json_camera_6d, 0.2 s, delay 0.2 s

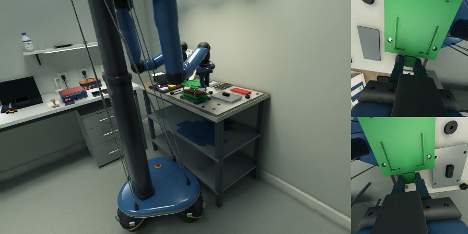R 187 -204 1246, 10 89 44, 81 -33 49, 29. L 65 -269 1405, 9 89 44, -81 33 -49, 29. Base. Camera 1296, -10 -89 -44
{"right": {"position": [0.187, -0.204, 1.246], "rotation": [-0.584, -0.307, 0.751, 0.806, -0.329, 0.493], "gripper": 0.029}, "left": {"position": [0.065, -0.269, 1.405], "rotation": [0.581, 0.310, -0.753, -0.808, 0.327, -0.489], "gripper": 0.029}, "base": [0.000, 0.000, 0.000]}

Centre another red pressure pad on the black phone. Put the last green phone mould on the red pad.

{"right": {"position": [0.189, -0.175, 1.262], "rotation": [-0.582, -0.308, 0.752, 0.807, -0.330, 0.489], "gripper": 0.018}, "left": {"position": [0.071, -0.239, 1.419], "rotation": [0.580, 0.309, -0.754, -0.809, 0.329, -0.487], "gripper": 0.018}, "base": [0.000, 0.000, 0.000]}
